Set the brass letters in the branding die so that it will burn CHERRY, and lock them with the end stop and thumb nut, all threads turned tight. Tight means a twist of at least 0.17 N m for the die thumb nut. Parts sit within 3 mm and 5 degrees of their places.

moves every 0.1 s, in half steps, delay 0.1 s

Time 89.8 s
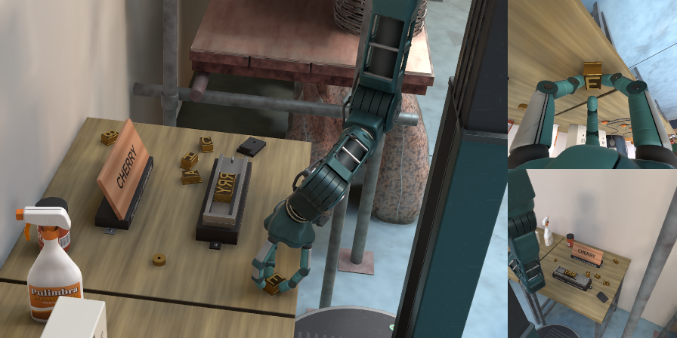C534 R523755536477595479523485404032t500479653i520512654m475514652e570688589

Rt500512495i483490493
Rt500512494
hold
hold
R500490500
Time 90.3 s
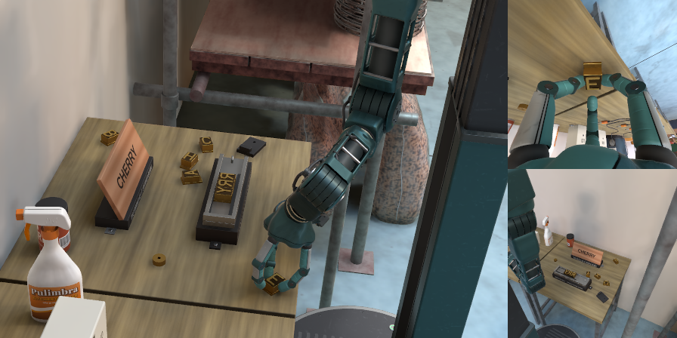C534 R523755536477595479523485404031t500479653i520511654m475514652e570688589

R500478502
R497460510496502502500
R494442524492506505500
R488432547489512509500
R482432567485520513500
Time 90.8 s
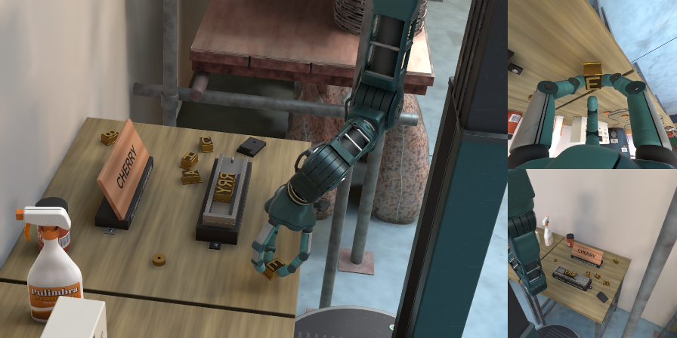C534 R522743541472593476519480404031t500480653i520512654m475514652e573689596

R477438584487524513500
R474448594491528509500
R471466602499532506500
R469484606506534502500
R467494608508534499500
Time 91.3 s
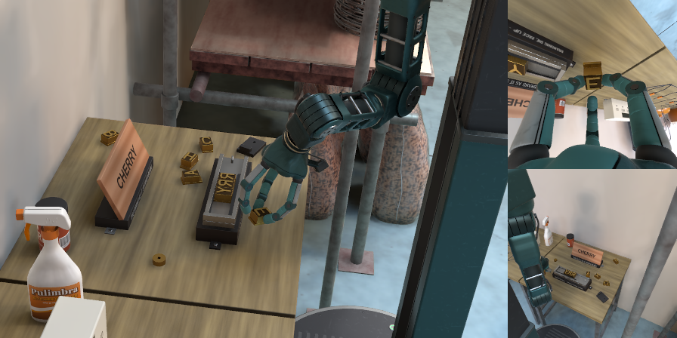C534 R514732566460589480495476403031t500480653i520512654m475514652e584687606

R465498609508536497500
R465500611511536493500
R465502611509536489500
R465506611505536486500
R465510609503534486500
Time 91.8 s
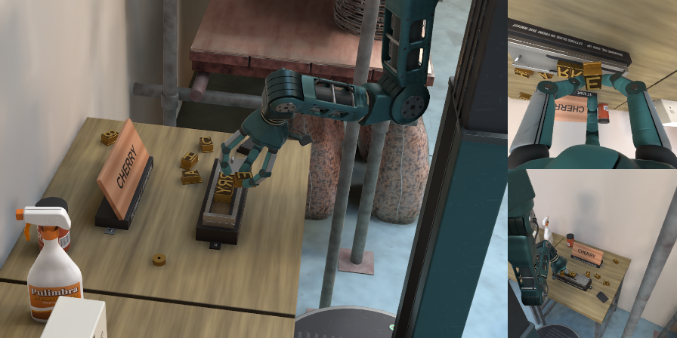C534 R505733596464593498463483409031t500480653i520512654m475514652e582688598

R465514601501530490500
R470518590499526492500
R478522566498520496500
R487524541500512498500
R495520518500506500500
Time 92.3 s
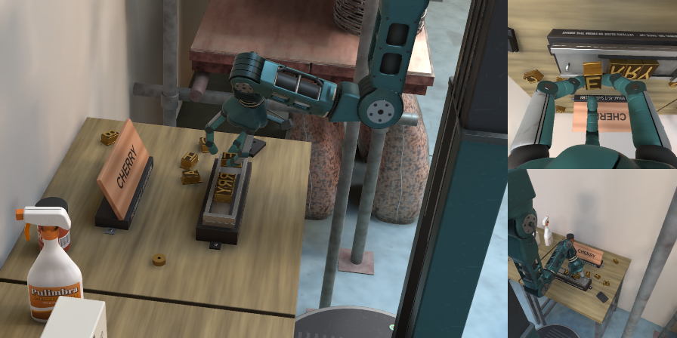C534 R499738617470595503444485419031t500480653i520512654m475514652e572689596

R498514504
hold
hold
R500498500
hold
hold
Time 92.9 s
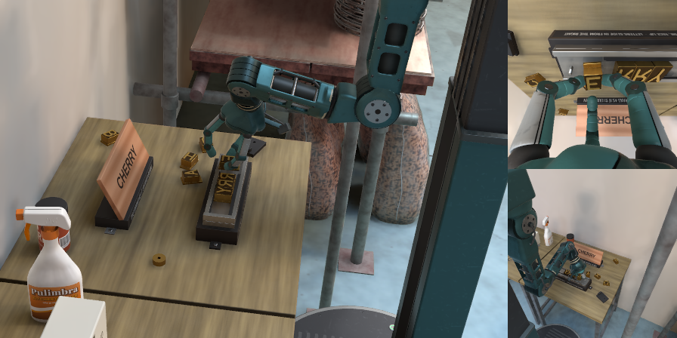C534 R499740618470595503443485419031t500480653i520512654m475514652e572689596

R504500500498504500500
R506502502494506501500
R506506502494504501500
R504508502494504501500
R504512502
R502512500
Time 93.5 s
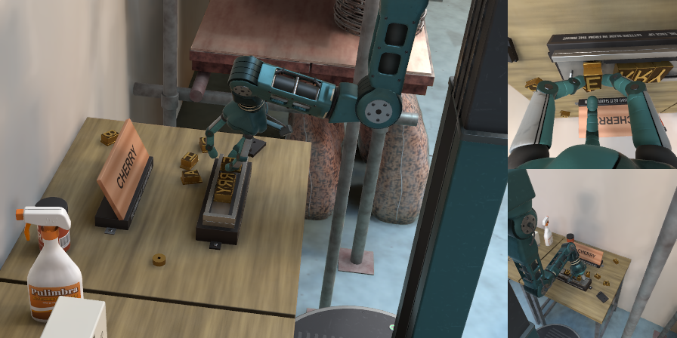C534 R500742618469595500440480423031t500480653i520512654m475514652e573689596

R501508494
R499502490
R498500482
R498500474
R497500470
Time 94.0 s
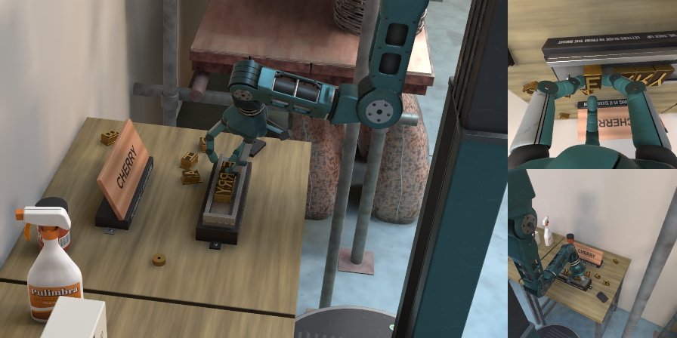C534 R500743615469595500440481423031t500480653i520512654m475514652e573689596

R497500468
R495500467
R497500470
R496500476
R498500482
